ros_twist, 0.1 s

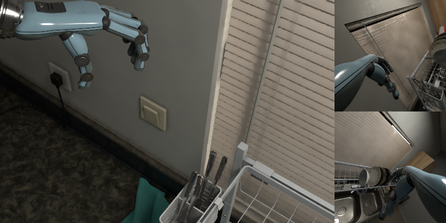R 432 6 1760, 0 0 -100, 100 0 0, 108, tips 16 23 126, 25 155 127, 7 155 127, -11 156 122, -28 156 103. L 399 484 1667, 21 -12 -97, -96 -22 -18, 73, tips 16 -42 128, 25 -131 127, 6 -131 127, -11 -132 122, -28 -132 106. Camera 402 -31 2146, 11 65 -75, 99 -15 2

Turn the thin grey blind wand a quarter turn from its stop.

right_twist: {linear: {x: 0.000, y: 0.000, z: 0.000}, angular: {x: 0.00, y: 0.00, z: 0.00}}
right_gripper: {position: 0.108}
right_thumb: {thumb_x: 0.000, thumb_y: 0.000, thumb_z: 0.000}
right_index: {index_x: 0.000, index_y: 0.000, index_z: 0.000}
right_middle: {middle_x: 0.000, middle_y: 0.000, middle_z: 0.000}
right_ring: {ring_x: 0.000, ring_y: 0.000, ring_z: 0.000}
right_little: {little_x: 0.000, little_y: 0.000, little_z: 0.000}
left_twist: {linear: {x: 0.119, y: 0.034, z: -0.029}, angular: {x: -0.46, y: -0.64, z: 0.56}}
left_gripper: {position: 0.056}
left_thumb: {thumb_x: 0.000, thumb_y: -0.074, thumb_z: 0.006}
left_index: {index_x: 0.000, index_y: 0.033, index_z: 0.000}
left_middle: {middle_x: 0.000, middle_y: 0.034, middle_z: 0.000}
left_ring: {ring_x: 0.000, ring_y: 0.034, ring_z: 0.000}
left_little: {little_x: 0.000, little_y: 0.048, little_z: -0.003}
